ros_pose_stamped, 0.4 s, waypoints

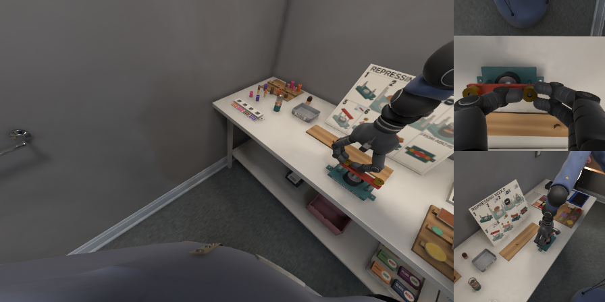R 564 -330 75, 1 0 -100, 64 77 0, 16, tips 0 -21 158, 15 16 161, -15 18 161. Base. Camera 128 15 545, 61 17 -77, 27 -96 -1
pose: {position: {x: 0.5637, y: -0.3304, z: 0.0754}, orientation: {x: 0.340, y: 0.940, z: 0.001, w: 0.004}}
gripper: {position: 0.0162}
thumb: {thumb_x: 0.0000, thumb_y: -0.0214, thumb_z: 0.1580}
index: {index_x: 0.0152, index_y: 0.0163, index_z: 0.1607}
middle: {middle_x: -0.0152, middle_y: 0.0183, middle_z: 0.1607}
base: {forward: 0.0000, left: 0.0000, turn_left: 0.000}

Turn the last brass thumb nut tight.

pose: {position: {x: 0.5637, y: -0.3310, z: 0.0750}, orientation: {x: 0.454, y: 0.891, z: 0.001, w: 0.003}}
gripper: {position: 0.0009}
thumb: {thumb_x: 0.0000, thumb_y: -0.0091, thumb_z: 0.1517}
index: {index_x: 0.0152, index_y: 0.0048, index_z: 0.1538}
middle: {middle_x: -0.0152, middle_y: 0.0050, middle_z: 0.1542}
